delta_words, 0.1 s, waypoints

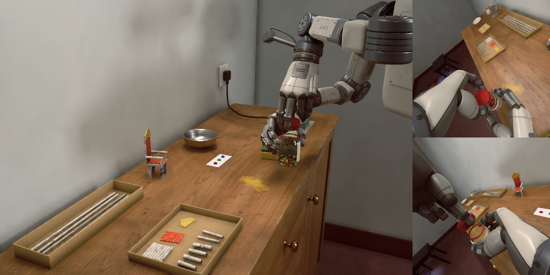R 198 352 936, 8 38 -92, -100 -3 -9, 45, tips 15 16 124, 21 74 126, 4 77 125, -12 74 122, -28 72 109. L 194 292 928, 1 99 17, 42 -16 90, 36, tips 15 -21 124, 24 -70 125, 7 -73 125, -10 -43 56, -22 -42 51. Camera 468, 0 34 94, 100 1 0

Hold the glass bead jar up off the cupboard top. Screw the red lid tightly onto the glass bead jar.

R right 0 tipaway 0 close 14t503541487i499474493m500488497r501493498l500500500 L right 1 down 9 away 2 cw 1 close 15t503461485i497518495m499521493r499500500l500500500
